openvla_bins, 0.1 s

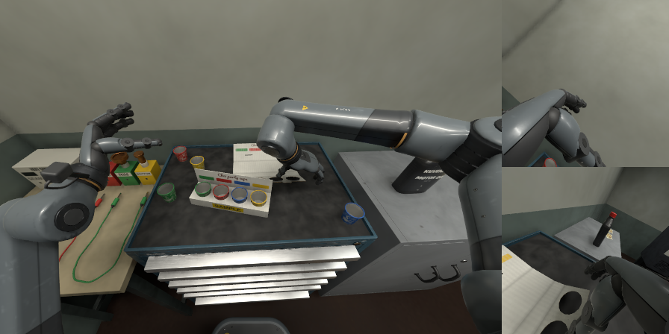R 154 23 555, -2 56 83, 100 -4 5, 96, tips 17 -13 122, 29 106 123, 6 107 125, -18 107 121. L -258 -95 391, 63 -49 61, 71 68 -19, 96, tips 17 13 122, 29 -106 123, 6 -107 125, -18 -107 121. Camera 464, 0 -73 -69

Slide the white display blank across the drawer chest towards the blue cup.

128 130 134 128 128 128 255 128 134 130 127 125 129 128 126 128 128 126 128 128 128 128 128 128 128 255 128 128 128 128 128 128 128 128 128 128 128 128
